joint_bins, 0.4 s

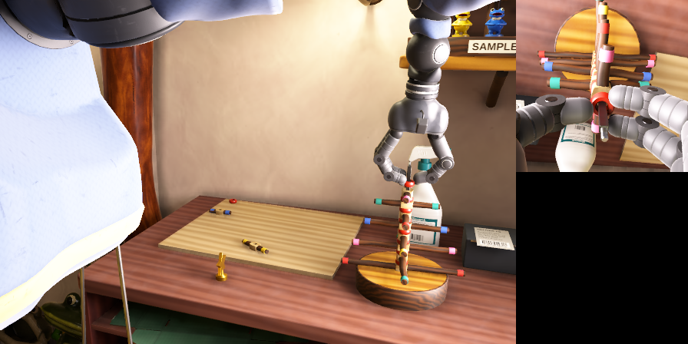R joints 116 70 -122 118 -72 2 37, 649 -464 245, 11 7 -99, -17 98 5, 13, tips 0 -20 159, 15 15 160, -15 16 160. Torso joints 773. Base. Camera -331 -591 524, 87 42 -27, 43 -90 0

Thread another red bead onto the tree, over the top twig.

126 128 127 127 130 127 128 15 128 128 128 128 128 128 128 128 128 128 128 128 128
